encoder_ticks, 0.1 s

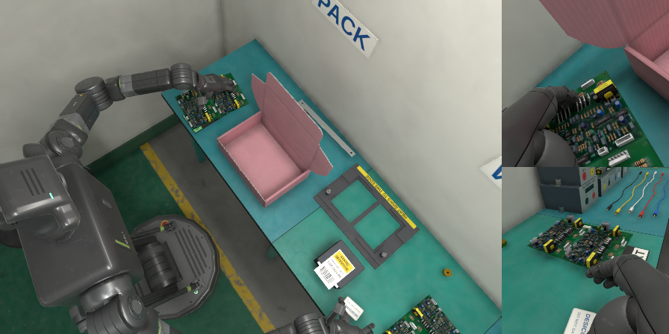R joints 16 39 3 83 15 -52 84, 566 -528 84, 63 22 -74, 33 -94 0, 96, tips 15 -12 123, 21 106 124, 4 106 125, -13 107 122, -28 104 102. L joints 33 53 -30 97 45 -66 28, 525 357 101, 0 -4 -100, -100 -4 0, 96, tips 16 25 116, 21 -118 117, 4 -118 119, -12 -119 115, -28 -108 100. Torso joints 334. Base. Camera 288 -314 1244, 18 30 -94, 88 -47 1
2235,2487,2084,2989,2215,1452,3000,96,15,-12,123,21,106,124,4,106,125,-13,107,122,-28,104,102,2421,2653,1709,3150,2566,1297,2371,96,16,25,116,21,-118,117,4,-118,119,-12,-119,115,-28,-108,100,334,0,0,2048

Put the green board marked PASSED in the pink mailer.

2236,2487,2083,2989,2215,1451,2999,96,15,-12,123,21,106,124,4,106,125,-13,107,122,-28,104,102,2422,2684,1700,3211,2631,1293,2325,96,11,12,121,21,-100,123,5,-107,122,-11,-108,119,-28,-108,100,333,0,0,2048
